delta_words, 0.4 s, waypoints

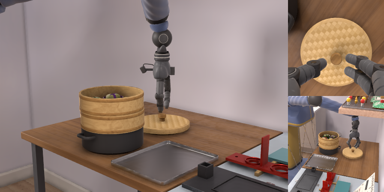R 69 376 1509, 0 100 0, 19 0 98, 39, tips 0 -32 177, 15 30 178, -15 30 178. Base. Camera 471, 0 22 98, 100 1 0

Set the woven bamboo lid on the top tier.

R right 2 down 32 tipaway 0 close 10t500506500i500494500m500496501 B500500500
